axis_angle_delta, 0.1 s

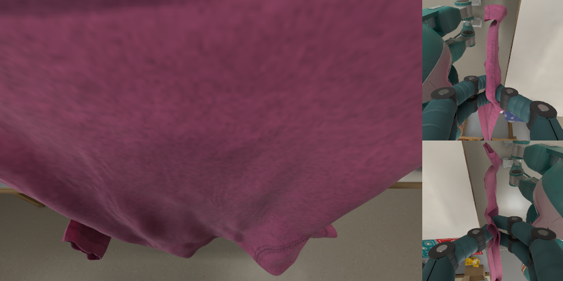R 259 -135 1071, -3 41 -91, -100 -1 3, 0, tips 0 -5 142, 12 7 145, -12 8 145. L 263 150 1074, -2 -42 -91, 100 -1 -2, 0, tips 0 5 143, 12 -7 146, -12 -7 145. Base. Head 0 45. Camera 189 0 1049, 71 0 -71, 0 -100 0

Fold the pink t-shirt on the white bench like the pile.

right position: 0.0 0.0 -1.7; rotation: 0.00 1.00 0.00 1.0; thumb: 0.0 1.0 -0.5; index: 0.0 -0.9 -0.4; middle: 0.0 -0.9 -0.4
left position: 0.0 0.1 -1.7; rotation: 0.00 1.00 0.00 0.5; thumb: 0.0 -1.1 -0.6; index: 0.0 1.0 -0.5; middle: 0.0 0.8 -0.4
base: 0.0 0.0 0.0
head: 0.0 -0.1
